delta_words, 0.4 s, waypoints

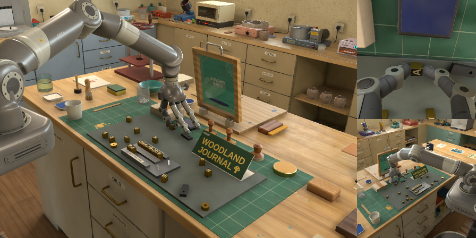R -16 653 1363, 4 100 -4, 69 -5 -72, 18, tips 0 -22 177, 30 125 157, 0 20 178, -30 123 158. Base. Camera 693, 1 42 91, 100 -2 0

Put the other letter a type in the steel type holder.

R right 0 close 18t500515493i500492507m500477490r500492507 B500500500
